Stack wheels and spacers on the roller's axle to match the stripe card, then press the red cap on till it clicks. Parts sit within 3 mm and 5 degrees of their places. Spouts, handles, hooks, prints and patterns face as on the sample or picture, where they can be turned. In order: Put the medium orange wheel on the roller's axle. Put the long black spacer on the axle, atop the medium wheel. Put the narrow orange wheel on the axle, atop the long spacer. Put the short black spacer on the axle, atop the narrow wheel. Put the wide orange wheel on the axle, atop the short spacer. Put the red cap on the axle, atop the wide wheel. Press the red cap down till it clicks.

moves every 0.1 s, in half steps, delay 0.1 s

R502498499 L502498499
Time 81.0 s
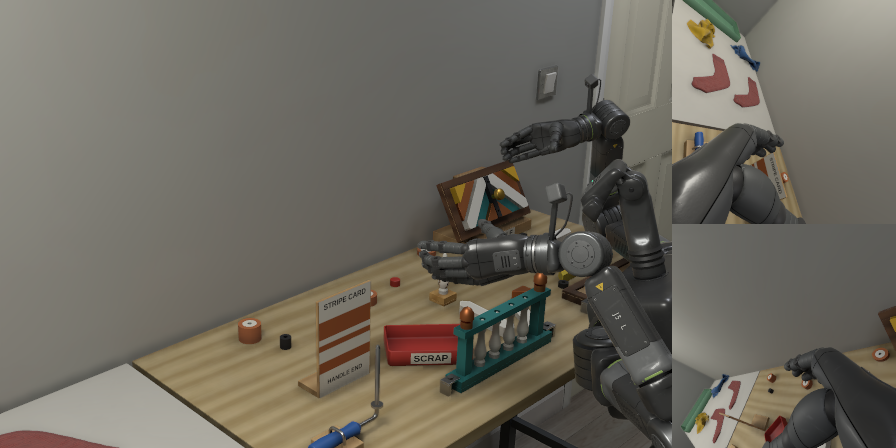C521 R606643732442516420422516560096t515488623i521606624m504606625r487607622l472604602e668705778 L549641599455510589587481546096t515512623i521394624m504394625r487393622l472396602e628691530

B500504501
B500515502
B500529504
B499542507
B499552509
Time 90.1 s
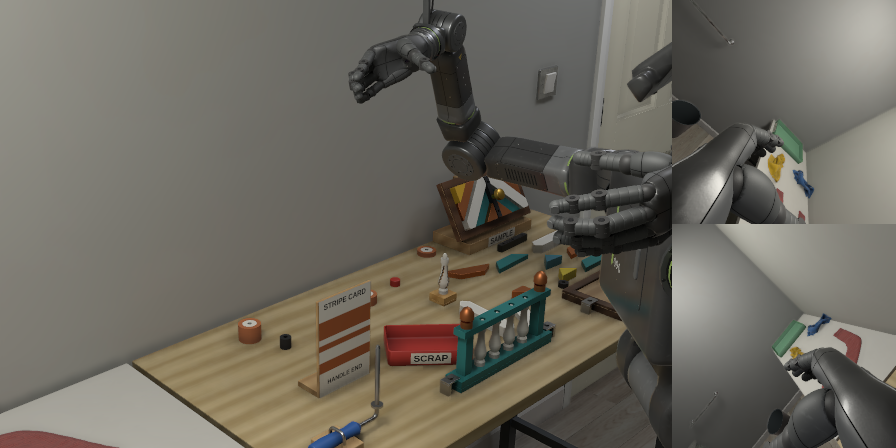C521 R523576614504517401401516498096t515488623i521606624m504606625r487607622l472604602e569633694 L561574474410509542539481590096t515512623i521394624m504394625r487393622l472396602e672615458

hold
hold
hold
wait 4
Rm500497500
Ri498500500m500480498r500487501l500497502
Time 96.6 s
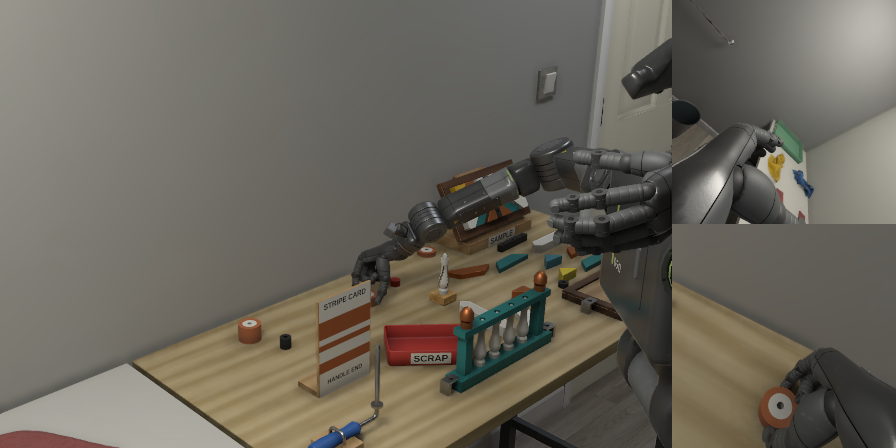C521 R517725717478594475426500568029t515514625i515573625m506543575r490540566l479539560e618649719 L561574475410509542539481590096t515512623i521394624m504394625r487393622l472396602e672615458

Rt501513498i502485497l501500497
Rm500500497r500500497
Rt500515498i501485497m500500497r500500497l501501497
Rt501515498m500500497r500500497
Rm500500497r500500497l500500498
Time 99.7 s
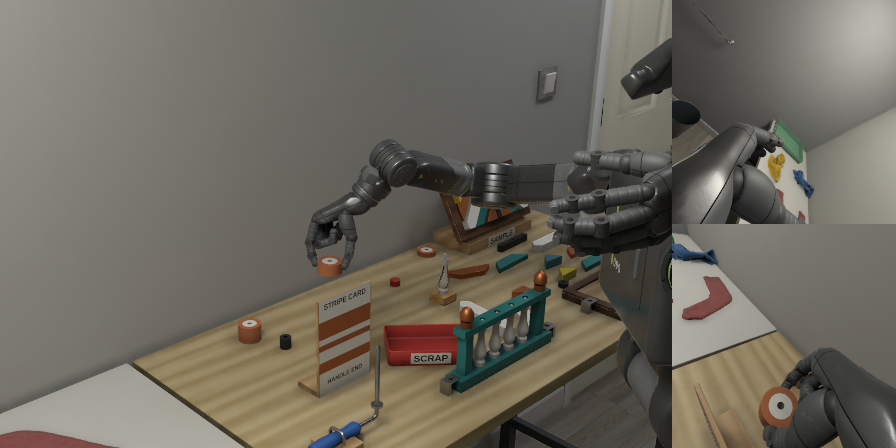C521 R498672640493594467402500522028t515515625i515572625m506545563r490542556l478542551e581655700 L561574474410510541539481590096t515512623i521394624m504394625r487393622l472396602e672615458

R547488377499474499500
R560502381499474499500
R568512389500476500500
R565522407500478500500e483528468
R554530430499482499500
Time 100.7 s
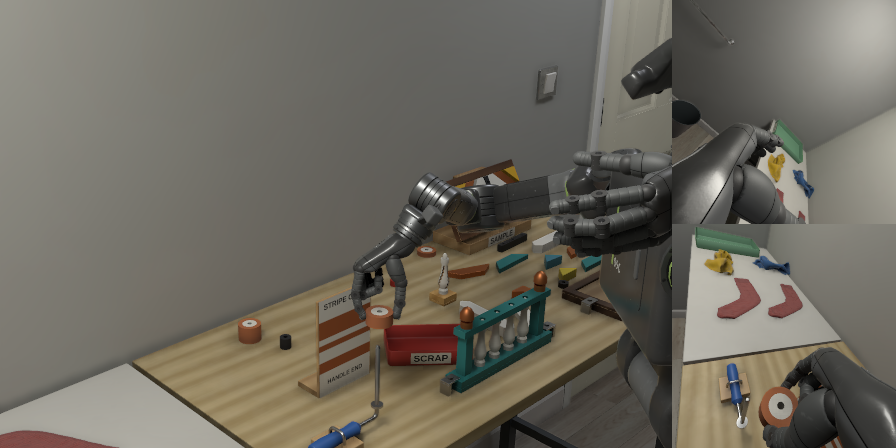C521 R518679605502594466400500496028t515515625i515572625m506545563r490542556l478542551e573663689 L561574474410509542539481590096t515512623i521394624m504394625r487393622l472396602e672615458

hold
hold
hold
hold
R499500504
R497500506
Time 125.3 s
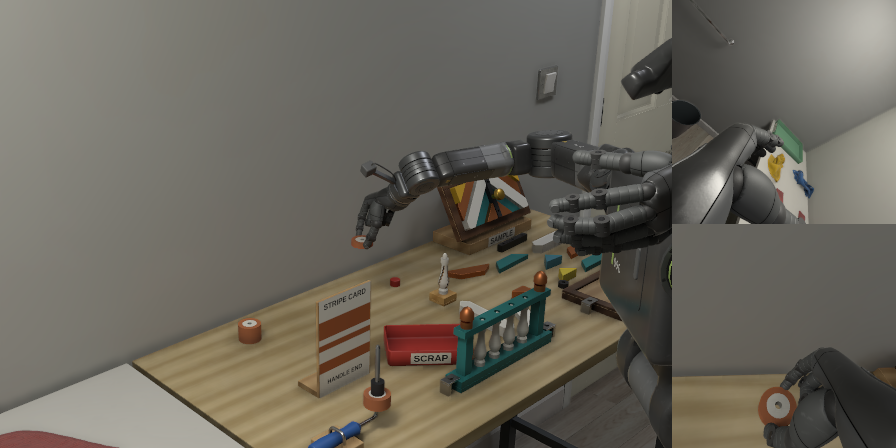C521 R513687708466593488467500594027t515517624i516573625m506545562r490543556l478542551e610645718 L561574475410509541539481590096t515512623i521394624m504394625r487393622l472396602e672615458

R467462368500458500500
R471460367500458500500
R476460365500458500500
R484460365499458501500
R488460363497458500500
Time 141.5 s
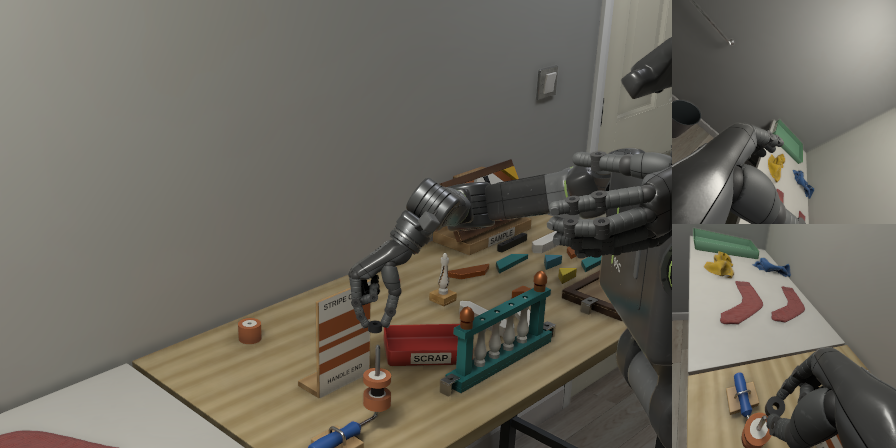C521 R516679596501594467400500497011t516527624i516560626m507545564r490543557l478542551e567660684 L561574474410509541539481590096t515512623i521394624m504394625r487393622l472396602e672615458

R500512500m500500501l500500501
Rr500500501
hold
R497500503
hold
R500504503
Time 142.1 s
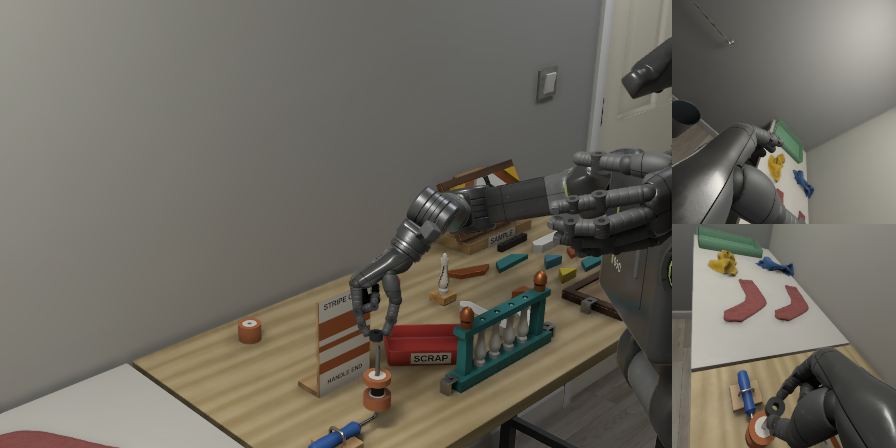C521 R516681595501594467400500497011t515526625i516560626m507545564r490543557l478542552e567661683 L561574474410509542539481590096t515512623i521394624m504394625r487393622l472396602e672615458

R502510504499500499500
R502512504
R502512504499500499500
R500512503
R500514503
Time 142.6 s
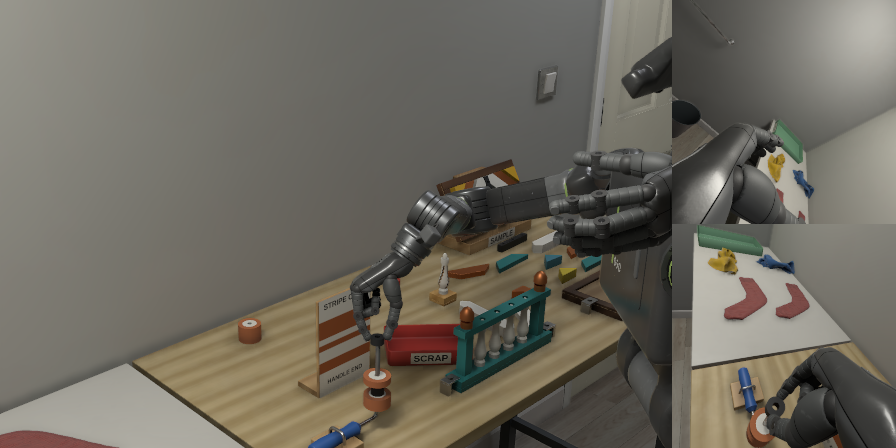C521 R517684595502594466400501496011t515526625i516560626m507545564r490543557l478542552e568663683 L561574474410509542539481590096t515512623i521394624m504394625r487393622l472396602e672615458

R499516501
R499520501
R499536501
R500550503
R499554504
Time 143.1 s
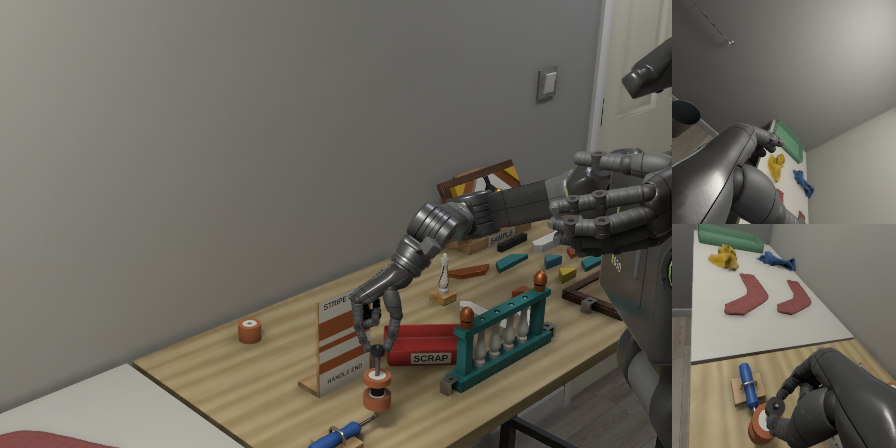C521 R517691595502594466400501496011t515526625i516560626m507545564r490543557l478542552e570666684 L561574474410509542539481590096t515512623i521394624m504394625r487393622l472396602e672615458

R497548503
R499534501
R499520501
R499508501
hold
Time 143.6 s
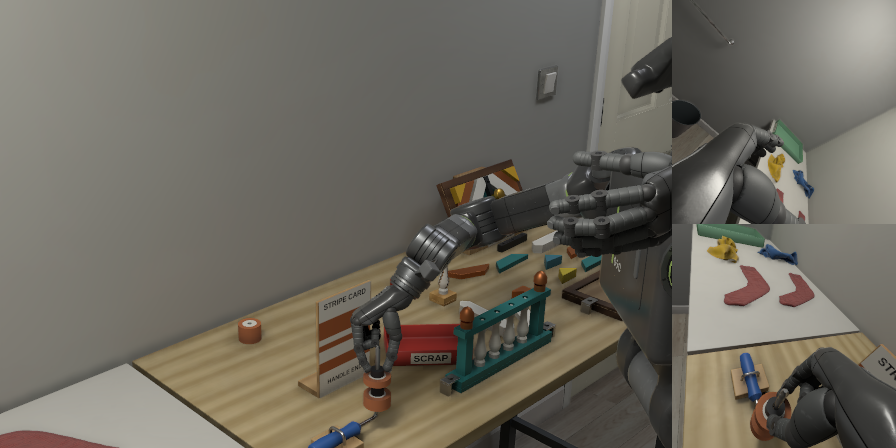C521 R517699595502594466400501496011t515526625i516560626m507545564r490543557l478542552e573669684 L561574474410509542539481590096t515512623i521394624m504394625r487393622l472396602e672615458

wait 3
R499502504
hold
hold
Rt501510498i501492498
Rt501511497i501490497m500500499r500500499
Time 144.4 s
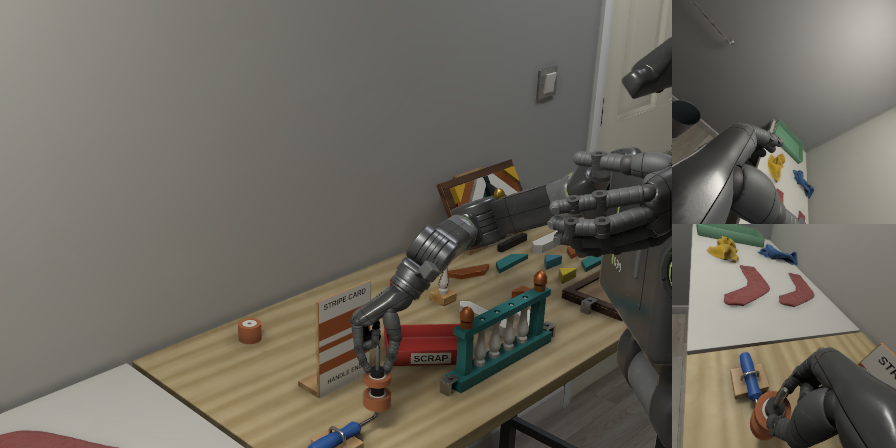C521 R517699596502594466400501497011t516527625i516560626m507545564r490543557l478542552e573669684 L561574474410509542539481590096t515512623i521394624m504394625r487393622l472396602e672615458

Rt501512497i502489497l501500499
Rt500510498i501491497l500500499
Rt500503499i500497499l500500501
Rt500499500i500501500m500500501r500500501l500500501
R499502501500502500500t500498500i500502500
R499500504t500498500i500502500
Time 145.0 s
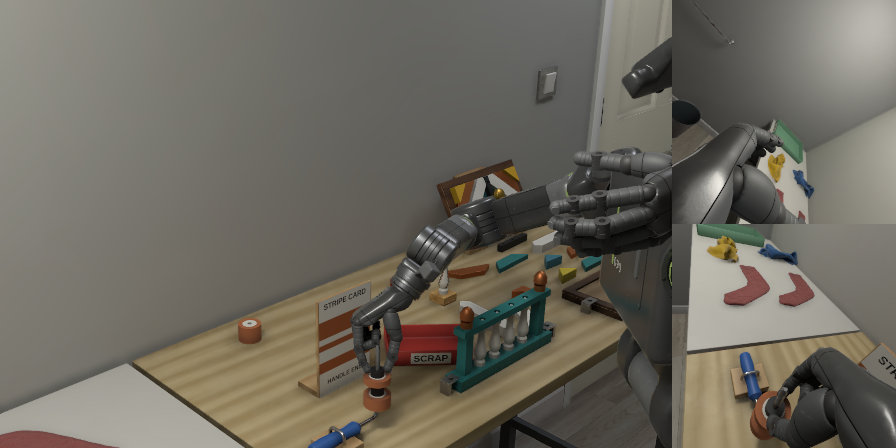C521 R517699596502594466400501497013t516525624i516561626m507545564r490543557l478542552e573669684 L561574474410509542539481590096t515512623i521394624m504394625r487393622l472396602e672615458

R499488504t500498500i500502500
R497470509t500495500i500507500m500500501r500500501l500499501
R496444521500498500500t500491500i500513500m500498504r500500502l501498503e493478513
R494424536t499487500i499516500m500499503r500497504l500500503
R479412549499504499500t499484500i499517500m499499507r500498504l501499505
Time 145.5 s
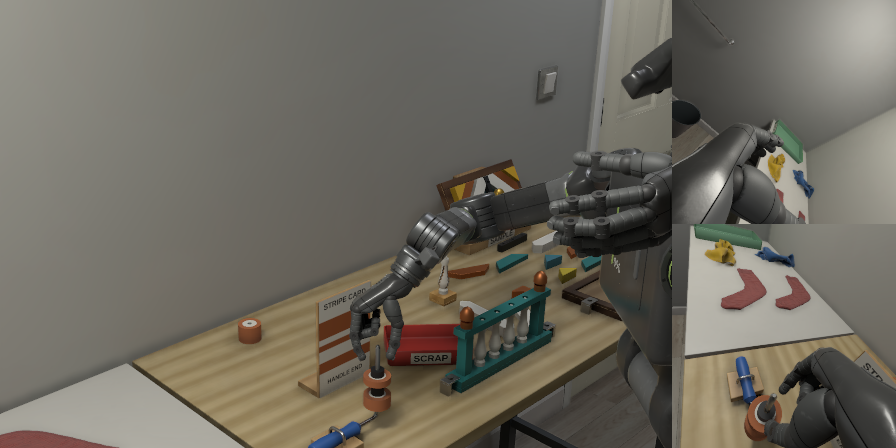C521 R517692598501594466400500497025t515518624i516572626m507544567r490542559l478540554e572667685 L561574474410509542539481590096t515512623i521394624m504394625r487393622l472396602e672615458

R458408559499512499500t500483500i500517500r500500502
R430422569499524499500t500486500i500514500m500500505r500500502
R406442577499532501500t500493500r500500502l500500501
R394466587499538501500t500499499l500500501
R394484596499538501500t500501500r500500502
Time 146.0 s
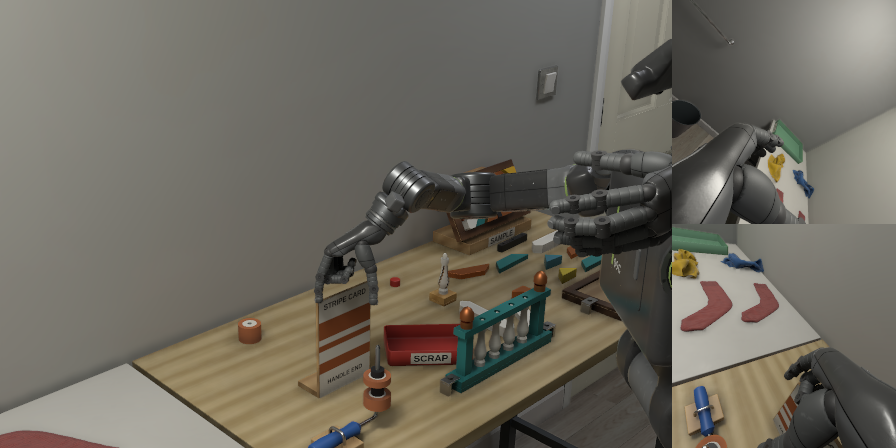C521 R498673617494594466402501518055t515498625i515594626m507543574r490541564l478539559e569655690 L561574474410509542539481590096t515512623i521394624m504394625r487393622l472396602e672615458

R400498604499538501500t500501500i500501499r500500502
R407510608499538501500
R417536606499536501500
R427562602499532501500
R436584601500528503500
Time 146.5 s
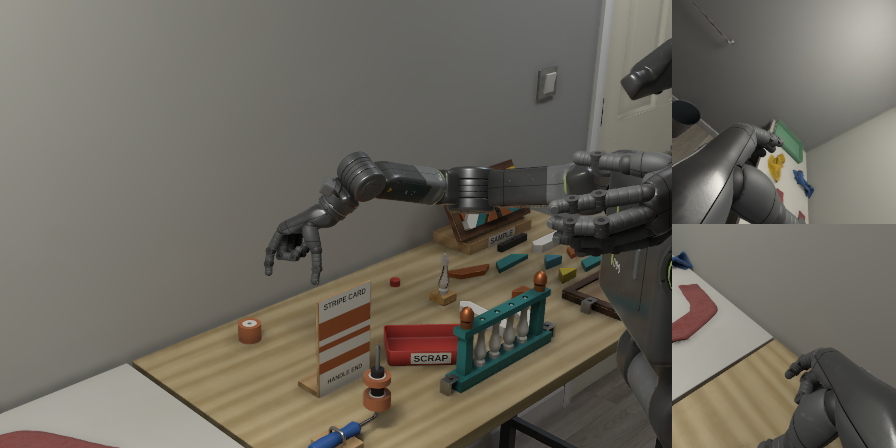C521 R478677640485593467410501544055t515499624i515595625m507543574r490540566l478539559e569653690 L561574474410509542539481590096t515512623i521394624m504394625r487393622l472396602e672615458

R441588601500528503500
R447588601500528503500e502532486
R450588601500526503500e496528480
R459586585501522501500
R468576566501516501500
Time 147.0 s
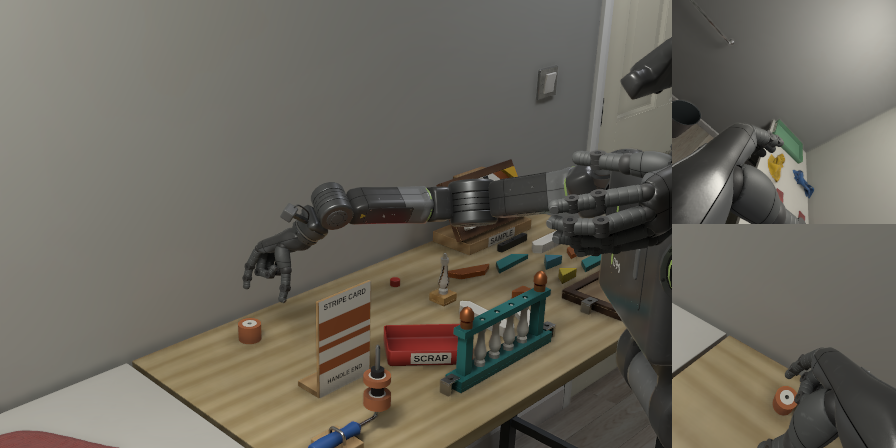C521 R463700667476593471424501565055t515499624i515595625m507543574r490540566l478539559e569660686 L561574475410510542539481590096t515512623i521394624m504394625r487393622l472396602e672615458

R480560539
R488542519
R495520506500502500500
hold
R500500500
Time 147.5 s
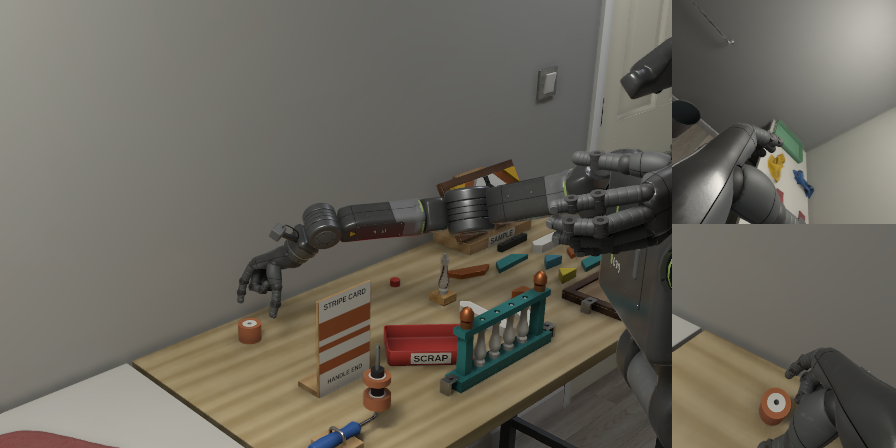C521 R459709673475593472427501568055t515499624i515595625m507543574r490540566l478539559e568662683 L561574474410510542539481590096t515512623i521394624m504394625r487393622l472396602e672615458

hold
hold
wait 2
R501498499
hold
hold
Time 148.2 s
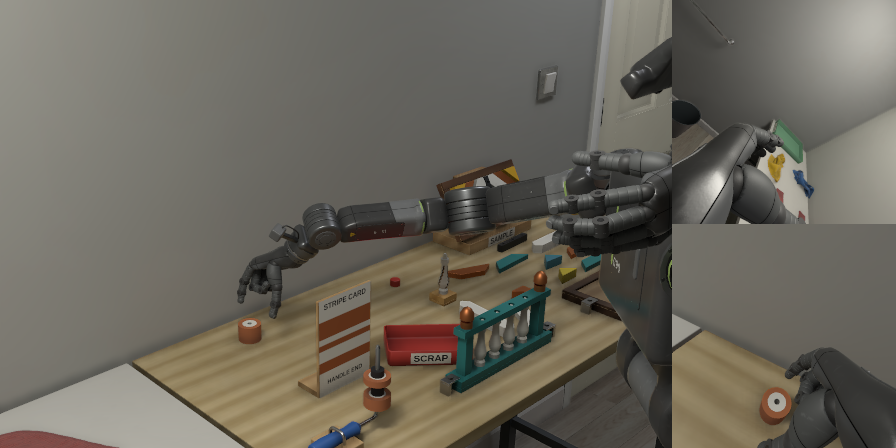C521 R460709672475593472427500568055t515499624i515595625m507543574r490540566l478539559e568662683 L561574474410510542539481590096t515512623i521394624m504394625r487393622l472396602e672615458

hold
R493506504t500505500i500493500
R488514510
R479528516499498501500i500494500
R475538521500498503500t500504500i500494500
R482544516t500504500i500494500
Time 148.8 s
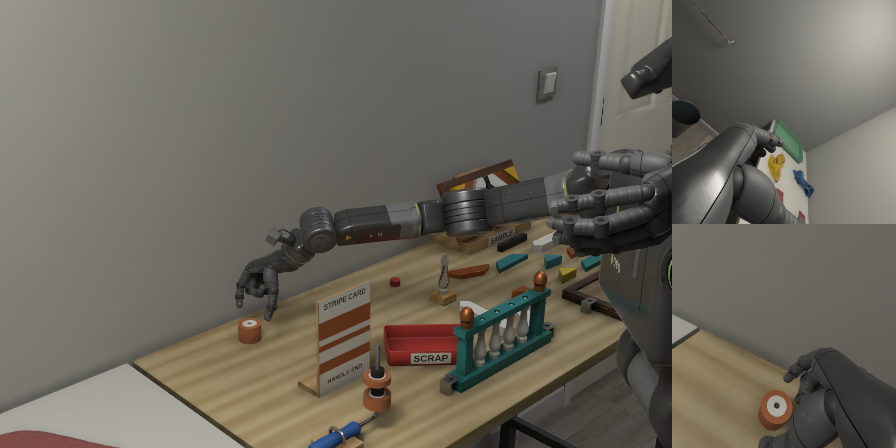C521 R457713674475593472426500568047t515504624i515587625m507543574r490540566l478539559e566662681 L561574474410510542539481590096t515512623i521394624m504394625r487393622l472396602e672615458

R490544507t500504500i500494500
R497538503t500504500i500494500
R500528503t500504500i500495500
R500514503t500504500i500495500
Rt500504500i500495500
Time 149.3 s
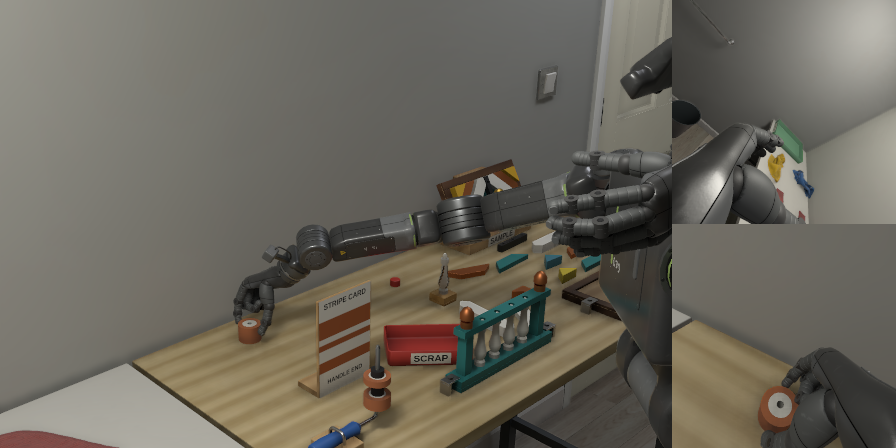C521 R455722676474593472426500568036t515510624i515578625m507543574r490540566l478539559e564664675 L561574474410510542539481590096t515512623i521394624m504394625r487393622l472396602e672615458

R500500500t500504500i500496500
Rt500504500i500496500
Rt500504500i500496500
Ri500497500
Rt501508499i501492499m500500498r500500498l501500499
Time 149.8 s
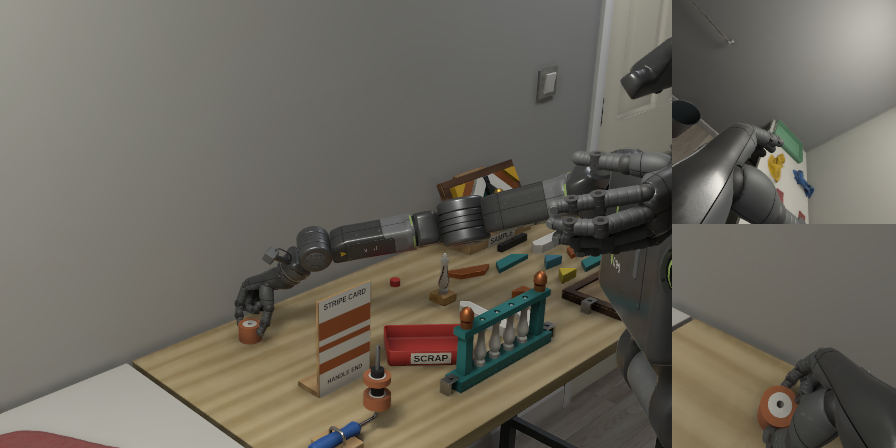C521 R455722676474593472426500568030t515514625i515573625m507543574r490540566l478539559e564664675 L561574474410510542539481590096t515512623i521394624m504394625r487393622l472396602e672615458

Rt501514498i501487497m500500497r500500497l501500497
Rt501514498i502487497m500500497
Rt501516498i502485497m500500497r500500497l500500497
Rm500500497r500500497
R499492501m500500497l500500498
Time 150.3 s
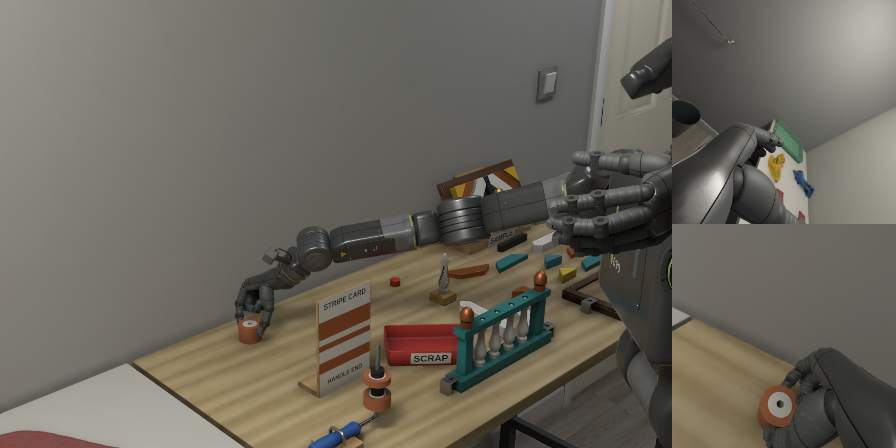C521 R455722676474593472426500568028t515515624i515572625m507544570r490540562l479540556e564664675 L561574474410510542539481590096t515512623i521394624m504394625r487393622l472396602e672615458

R499482501m500500497r500500497l501501498
R501460499
R504436493m500500497r500501497l500501498
R510418471500494500500
R522412438500488500500
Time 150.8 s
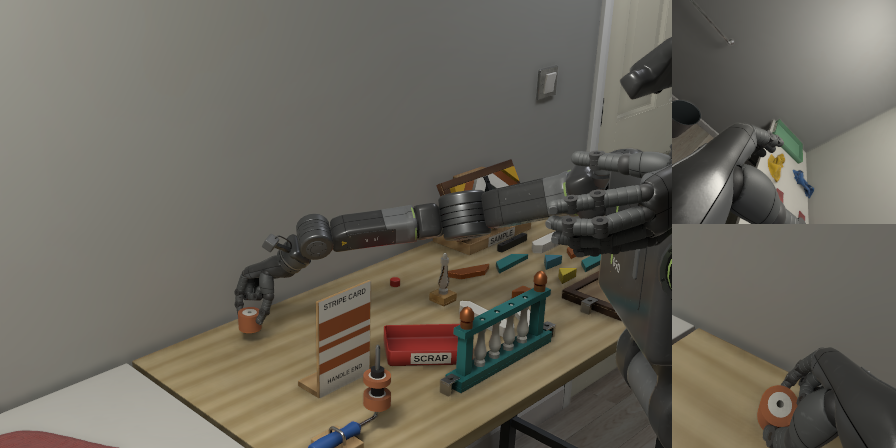C521 R455713675474593472426499568028t515515624i515572625m507544565r491541558l479541553e565662678 L561574474410510542539481590096t515512623i521394624m504394625r487393622l472396602e672615458

R534412411499482499500m500501498r499501499l500501499e515492531
R539414400499478499500
R542416400499476499500
R546414401500476500500r500501499l500500499
R551414405500476500500
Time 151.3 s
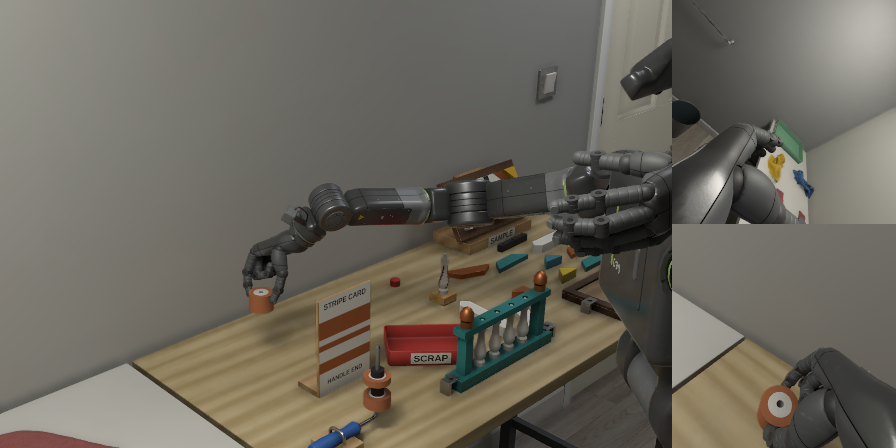C521 R464692652479593468416499554028t515515624i515572625m507545563r490542557l478542551e568659685 L561574474410509542539481590096t515512623i521394624m504394625r487393622l472396602e672615458

R552412406499476499500
R556416408499478499500
R560416406499476499500
R568434407499474499500
R577458403499472499500
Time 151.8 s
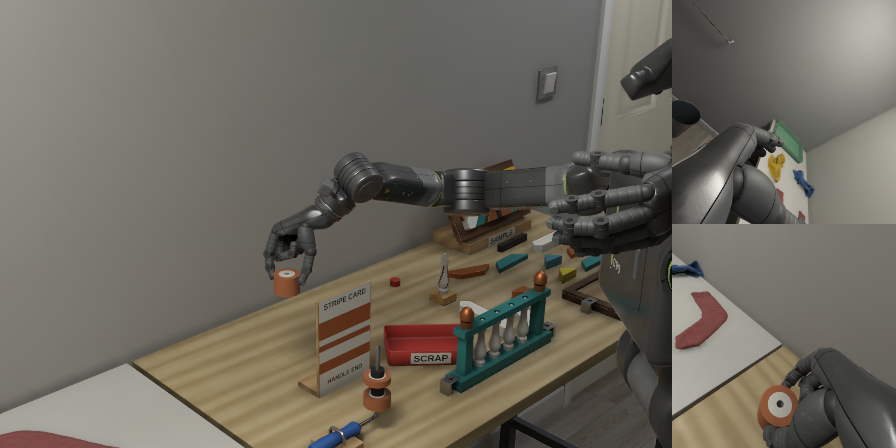C521 R479671629485593465407499537028t515515624i515572625m507545563r490543556l478542551e566653686 L561574474410509542539481590096t515512623i521394624m504394625r487393622l472396602e672615458

R587482401499468499500e497512489
R594498405499468499500
R599512412499468499500
R602524417500468500500
R592530430500470500500
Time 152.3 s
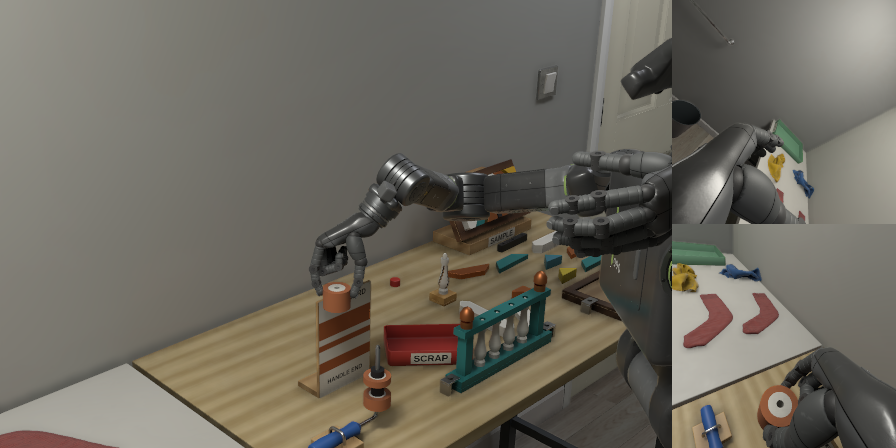C521 R502669605495592462401499512028t515515624i515572625m507545563r490543556l478542551e565655684 L561574474410509542539481590096t515512623i521394624m504394625r487393622l472396602e672615458

R577534446499476499500
R551534469499484499500
R524532486499492499500
R507524498
R499512501
